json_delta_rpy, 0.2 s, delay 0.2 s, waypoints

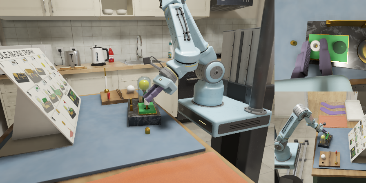R 481 211 98, 77 -1 -64, -1 -100 0, 18. Base. Camera 669 757 279, -26 -93 -27, -96 28 -4

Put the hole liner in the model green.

{"arm": {"position": {"x": -0.1, "y": 0.2, "z": -15.7}, "rotation": {"roll": -0.2, "pitch": 0.4, "yaw": 0.0}, "grip": 0.12}}
